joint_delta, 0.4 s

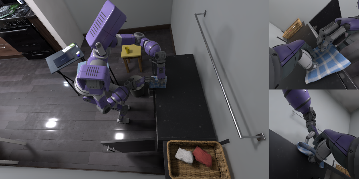R joints 18 12 -49 105 -114 -52 105, 433 1 816, 93 0 -36, 36 0 93, 50, tips 15 14 124, 21 79 126, 4 80 126, -12 80 122. L joints 94 33 -74 94 -93 59 141, 502 2 816, 6 -1 -100, 0 100 -1, 20, tips 15 -31 123, 21 -65 125, 4 -67 125, -13 -64 122. Torso joints 369. Base. Camera 439 -645 1750, -15 52 -84, 99 4 -15

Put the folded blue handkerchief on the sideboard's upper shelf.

R495498504524511513476499t500500500r500500500 L500499499499500500499496t500499500i500503499m500503500r500505500 B500500500
